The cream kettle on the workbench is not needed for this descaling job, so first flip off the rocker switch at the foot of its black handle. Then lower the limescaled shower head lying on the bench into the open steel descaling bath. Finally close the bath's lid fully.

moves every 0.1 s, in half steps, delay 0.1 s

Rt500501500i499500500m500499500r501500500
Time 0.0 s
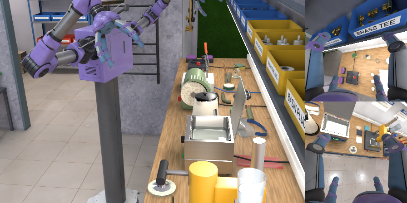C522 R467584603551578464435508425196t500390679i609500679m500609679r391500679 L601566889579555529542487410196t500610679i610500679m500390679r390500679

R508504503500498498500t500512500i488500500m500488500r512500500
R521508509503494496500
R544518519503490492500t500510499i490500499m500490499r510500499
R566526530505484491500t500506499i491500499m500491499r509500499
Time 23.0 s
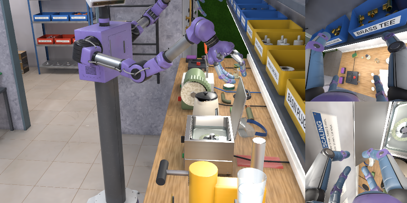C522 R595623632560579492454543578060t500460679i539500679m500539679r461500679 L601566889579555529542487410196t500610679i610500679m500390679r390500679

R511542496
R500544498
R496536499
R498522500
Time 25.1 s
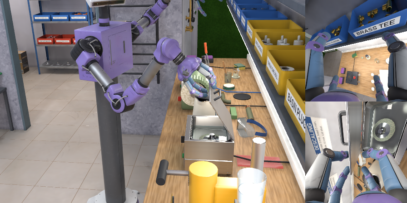C522 R560639637570571489461550577059t500461679i539500679m500539679r461500679 L601566889579555529542487410196t500610679i610500679m500390679r390500679

R442560510
R452564507
R463564507
R471560506500500500500i500500499
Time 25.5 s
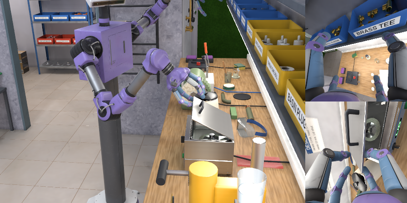C522 R548652638570571490460550577060t500461679i540500679m500540679r461500679 L601566889579555529542487410196t500610679i610500679m500390679r390500679

R475554502
R478546501
R481538503
R481530503
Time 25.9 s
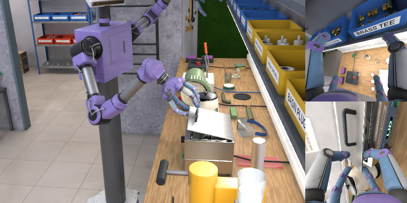C522 R543663639570571490461550577060t500461679i540500679m500540679r461500679 L601566889579555529542487410196t500610679i610500679m500390679r390500679

R481524503
R481520503
R482520501m499500500
R486526502
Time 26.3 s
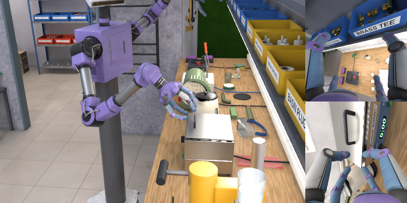C522 R539669640570571490460550577060t500461679i540500679m500540679r461500679 L601566889579555529542487410196t500610679i610500679m500390679r390500679

R488532500
R492532501
R496528501
R500522500
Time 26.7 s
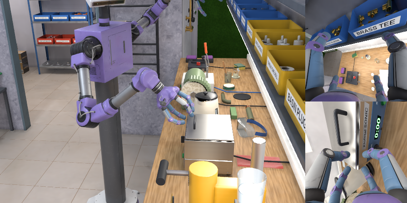C522 R537676640570571490460550577060t500461679i540500679m500540679r461500679 L601566889579555529542487410196t500610679i610500679m500390679r390500679

R500514500
hold
Rr501502499
Rr501503499
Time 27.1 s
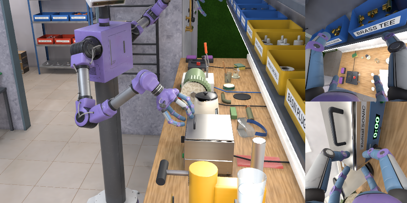C522 R537677640570570490461550577060t500461679i540500679m500540679r459498679 L601566889579555529542487410196t500610679i610500679m500390679r390500679

Rt500499500r501504499
R500502498t500493500i505500501m500506500r495504500
R496492499t500482500i515500501m500515500r484504500
R492474501t500485500i514500500r482504500
R484444502t500493500r491500500
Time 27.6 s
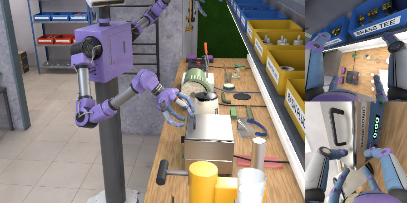C522 R536674640570571490461550577087t500445679i551500679m500551679r446502679 L601566889579555529542487410196t500610679i610500679m500390679r390500679

R477424503r498498500
R471412504502498502500r502498500
R469410503
R467412503
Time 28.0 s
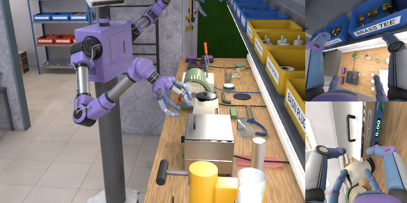C522 R530657641570571491460550577090t500445679i555500679m500555679r445500679 L601566889579555529542487410196t500610679i610500679m500390679r390500679

R469418503500500502500
R475438504
R485462504
R494482501
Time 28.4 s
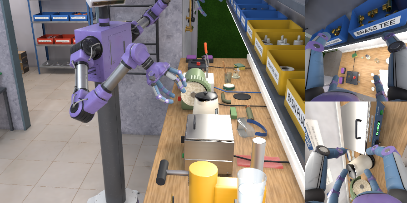C522 R525643642569572490459549577090t500445679i555500679m500555679r445500679 L601566889579555529542487410196t500610679i610500679m500390679r390500679

hold
R500500500
hold
hold
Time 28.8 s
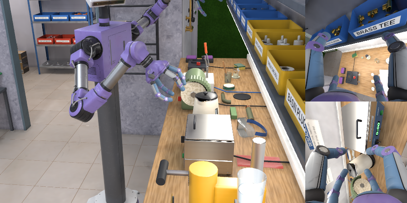C522 R524642642569572490459549577090t500445679i555500679m500555679r445500679 L601566889579555529542487410196t500610679i610500679m500390679r390500679

hold
hold
hold
hold
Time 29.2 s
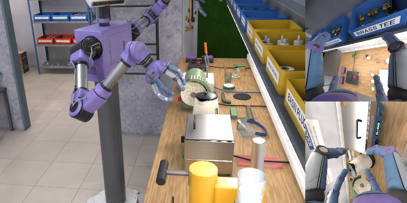C522 R524642642569572490459549577090t500445679i555500679m500555679r445500679 L601566889579555529542487410196t500610679i610500679m500390679r390500679

hold
hold
hold
hold
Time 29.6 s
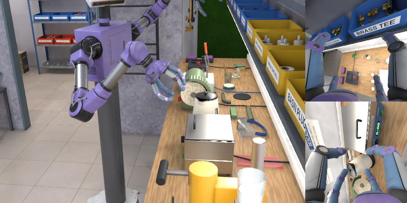C522 R524642642569572490459549577090t500445679i555500679m500555679r445500679 L601566889579555529542487410196t500610679i610500679m500390679r390500679

done
